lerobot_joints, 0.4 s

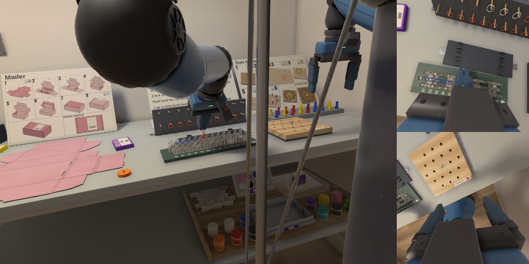R joints -5 -2 119 -1 -109 5, 435 -187 163, 14 0 -99, 0 -100 0, 94. L joints -17 -18 110 -24 -62 41, 440 189 78, 58 20 -79, 32 -95 0, 2. Torso joints 755. Base. Camera -223 172 250, 96 4 -28, 2 -100 -8
{"right_j1.pos": -5.2, "right_j2.pos": -2.1, "right_j3.pos": 118.7, "right_j4.pos": -0.9, "right_j5.pos": -108.6, "right_j6.pos": 4.6, "right_grip.pos": 100, "left_j1.pos": -16.9, "left_j2.pos": -18.1, "left_j3.pos": 109.6, "left_j4.pos": -24.0, "left_j5.pos": -61.6, "left_j6.pos": 41.4, "left_grip.pos": 2, "t1.pos": 755.1, "forward.pos": 0.0, "left.pos": 0.0, "turn_left.pos": 0.0}

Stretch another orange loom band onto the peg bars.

{"right_j1.pos": -5.2, "right_j2.pos": -2.1, "right_j3.pos": 118.7, "right_j4.pos": -0.9, "right_j5.pos": -108.5, "right_j6.pos": 4.6, "right_grip.pos": 100, "left_j1.pos": -17.1, "left_j2.pos": -17.8, "left_j3.pos": 109.7, "left_j4.pos": -24.1, "left_j5.pos": -62.0, "left_j6.pos": 41.5, "left_grip.pos": 6, "t1.pos": 755.2, "forward.pos": -0.2, "left.pos": 0.1, "turn_left.pos": 0.0}
